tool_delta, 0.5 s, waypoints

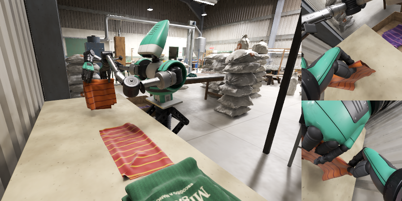R -445 184 1063, -20 97 -14, 49 -3 -87, 0, tips 15 35 124, 21 48 125, 5 49 126, -13 47 122, -28 49 109. L -325 190 1140, 3 100 5, 49 3 -87, 0, tips 15 -32 124, 21 -46 124, 5 -47 125, -12 -47 122, -28 -86 110. Base. Camera 1268, 0 29 96, 100 -1 0

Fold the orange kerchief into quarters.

R500501500t505540479i497479489m500487493l500500500 L501500500t505462481i498520489m500511494r500500500l500500500 B429497500
